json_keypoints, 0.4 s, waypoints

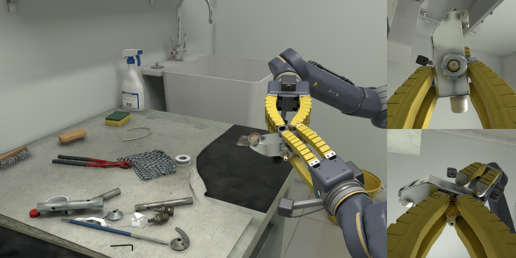R 416 -20 221, -20 91 -37, -98 -19 5, 5. L 395 -2 213, 64 -74 21, 20 42 88, 38. Camera 311 674 493, 39 -85 -36, -91 -42 1
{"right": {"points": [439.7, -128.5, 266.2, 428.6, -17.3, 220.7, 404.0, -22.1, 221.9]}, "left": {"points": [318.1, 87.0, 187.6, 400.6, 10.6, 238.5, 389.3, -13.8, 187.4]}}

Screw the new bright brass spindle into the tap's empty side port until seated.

{"right": {"points": [439.3, -128.3, 265.4, 422.5, -21.0, 213.3, 410.0, -17.4, 228.5]}, "left": {"points": [318.2, 86.3, 188.5, 399.4, 7.8, 235.5, 390.3, -12.4, 192.9]}}
